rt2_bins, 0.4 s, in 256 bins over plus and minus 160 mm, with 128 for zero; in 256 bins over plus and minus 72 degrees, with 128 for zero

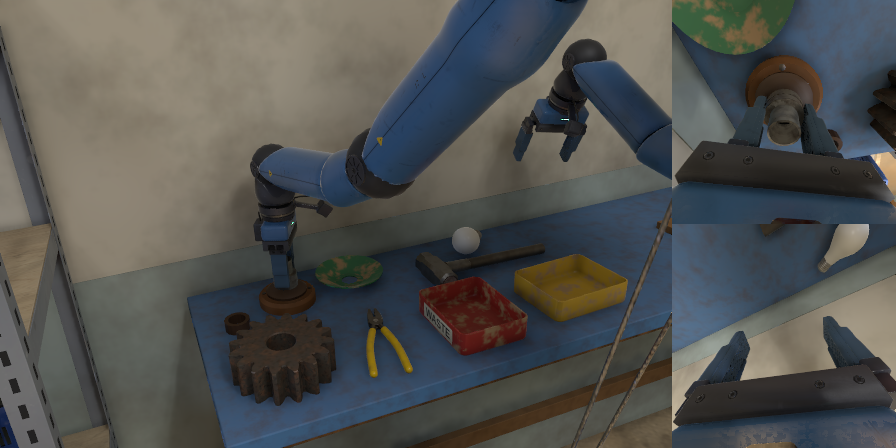R 614 -216 210, 42 0 -91, 24 96 11, 94. L 626 363 59, 0 0 -100, -90 44 0, 45. Base. Camera -358 586 595, 87 -30 -40, -35 -93 -7

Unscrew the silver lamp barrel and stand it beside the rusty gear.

0 128 128 128 128 128 128 0 128 128 130 128 128 208 160 128 128 128
